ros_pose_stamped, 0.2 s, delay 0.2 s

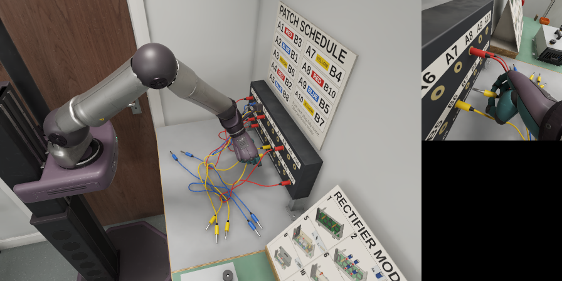R 650 -36 115, 45 14 -88, 0 -99 -16, 2, tips 17 34 106, 19 57 108, 7 45 62, -10 43 55, -22 42 51. Base. Camera 346 -642 836, 15 71 -69, 98 -22 -1
pose: {position: {x: 0.6502, y: -0.0358, z: 0.1147}, orientation: {x: -0.969, y: 0.018, z: -0.232, w: 0.078}}
gripper: {position: 0.0019}
thumb: {thumb_x: 0.0165, thumb_y: 0.0345, thumb_z: 0.1059}
index: {index_x: 0.0187, index_y: 0.0573, index_z: 0.1082}
middle: {middle_x: 0.0065, middle_y: 0.0454, middle_z: 0.0624}
ring: {ring_x: -0.0098, ring_y: 0.0428, ring_z: 0.0555}
little: {little_x: -0.0220, little_y: 0.0418, little_z: 0.0508}
base: {forward: 0.0000, left: 0.0000, turn_left: 0.000}

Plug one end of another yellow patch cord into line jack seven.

pose: {position: {x: 0.6499, y: -0.0358, z: 0.1148}, orientation: {x: -0.969, y: 0.018, z: -0.233, w: 0.078}}
gripper: {position: 0.0003}
thumb: {thumb_x: 0.0183, thumb_y: 0.0421, thumb_z: 0.1023}
index: {index_x: 0.0198, index_y: 0.0494, index_z: 0.1042}
middle: {middle_x: 0.0065, middle_y: 0.0449, middle_z: 0.0625}
ring: {ring_x: -0.0107, ring_y: 0.0425, ring_z: 0.0557}
little: {little_x: -0.0216, little_y: 0.0417, little_z: 0.0510}
base: {forward: 0.0001, left: 0.0000, turn_left: 0.000}
